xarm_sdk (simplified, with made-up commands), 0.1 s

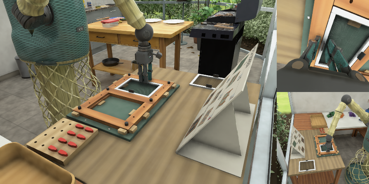R 695 -91 50, -1 0 -100, -3 -100 0, 26. Base. Camera 1162 -937 493, -46 75 -48, 87 49 -5
arm.set_servo_cartesian([694.7, -90.7, 50.1, 179.8, 0.6, -1.8])
arm.set_gripper_position(198)
base.move(0.0, 0.0, 0.0)

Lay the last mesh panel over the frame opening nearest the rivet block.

arm.set_servo_cartesian([694.7, -91.1, 53.0, 179.7, 0.6, -1.8])
arm.set_gripper_position(197)
